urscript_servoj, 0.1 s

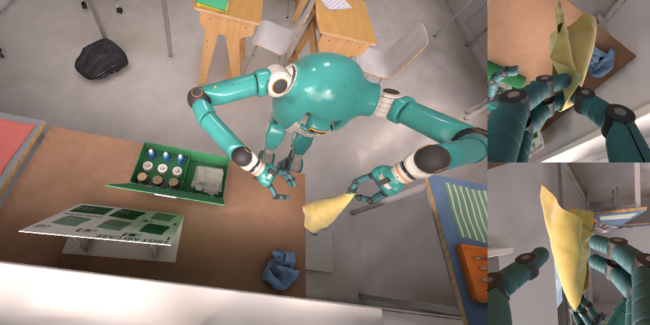R joints 48 78 -23 119 124 -36 -139, 484 -126 244, 26 89 -36, -96 29 1, 42, tips 0 -30 145, 12 29 147, -12 29 146. L joints 139 60 -81 93 -64 81 97, 520 45 396, 16 -28 -95, 85 52 -1, 0, tips 0 4 147, 12 -6 147, -12 -6 148. Torso joints 393. Base. Camera 799 -416 1028, -45 11 -89, -12 98 18
servoj([0.8362, 1.3678, -0.4006, 2.0796, 2.1664, -0.6330, -2.4209]) # right
rq_move(171) # right
set_thumb([0.000, -0.030, 0.145]) # right
set_index([0.012, 0.029, 0.147]) # right
set_middle([-0.012, 0.029, 0.146]) # right
servoj([2.4196, 1.0515, -1.4139, 1.6284, -1.1177, 1.4090, 1.6897]) # left
rq_move(255) # left
set_thumb([0.000, 0.004, 0.147]) # left
set_index([0.012, -0.006, 0.147]) # left
set_middle([-0.012, -0.006, 0.148]) # left
set_torso([0.393])
set_base([0.000, 0.000, 0.0000])

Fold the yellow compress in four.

servoj([0.8764, 1.4065, -0.4577, 2.1245, 2.0818, -0.5391, -2.2990]) # right
rq_move(170) # right
set_thumb([0.000, -0.031, 0.146]) # right
set_index([0.012, 0.030, 0.146]) # right
servoj([2.4389, 1.0307, -1.4403, 1.6084, -1.1464, 1.4088, 1.7986]) # left
set_thumb([0.000, -0.007, 0.142]) # left
set_index([0.012, 0.002, 0.144]) # left
set_middle([-0.012, 0.003, 0.144]) # left
